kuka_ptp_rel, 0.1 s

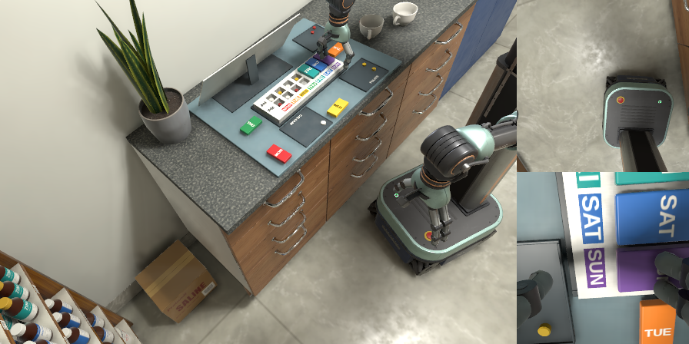R joints -13 33 107 31 -91 79, 356 -381 64, 2 -2 -100, 34 -94 3, 77, tips 0 -47 146, 12 47 146, -12 47 146. L joints 21 1 87 1 -108 90, 519 245 125, 0 0 -100, 0 -100 0, 126, tips 0 75 145, 12 -74 147, -12 -74 147. Torso joints 932. Base. Camera 931 496 918, -14 -56 -82, -90 41 -13

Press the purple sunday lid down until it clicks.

R: PTP_REL {A1 -0.34, A2 1.01, A3 1.54, A4 0.89, A5 -0.72, A6 1.09}
R: GRIP(76.3)
L: PTP_REL {A1 -0.17, A2 0.13, A3 0.27, A4 0.18, A5 -0.06, A6 0.01}
